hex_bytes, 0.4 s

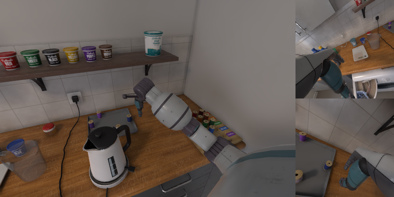R -50 531 706, 1 100 -1, -12 1 99, 18, tips 21 31 153, 23 85 155, 9 54 93. L -604 305 -72, 0 100 0, 64 0 -77, 119, tips 21 14 152, 30 -130 154, 6 -130 154. Base. Head -39 32. Camera 632, 0 52 85, 100 0 0

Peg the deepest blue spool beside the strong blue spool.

AEB9288C27F47FF78FD86800800800800800800800800800800800800800800800000800800800800800800800800800800800800800800
